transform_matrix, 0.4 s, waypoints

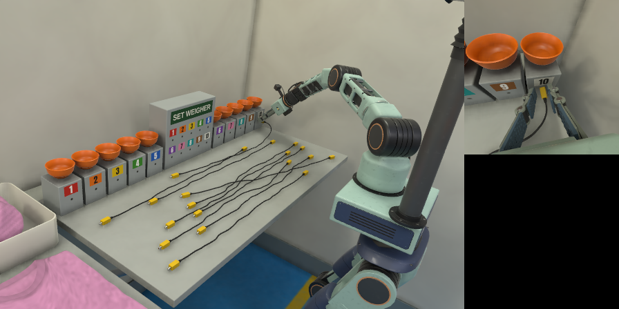R 718 -520 890, 70 -19 -69, -1 -96 26, 28. Camera -142 1078 1518, 49 -76 -42, -81 -58 11
matrix: 0.712 -0.007 0.702 0.718 0.180 -0.964 -0.193 -0.520 0.678 0.264 -0.686 0.890; gripper: 0.028

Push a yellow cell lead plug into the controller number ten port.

matrix: 0.690 0.148 0.708 0.694 0.268 -0.962 -0.060 -0.381 0.672 0.231 -0.703 0.922
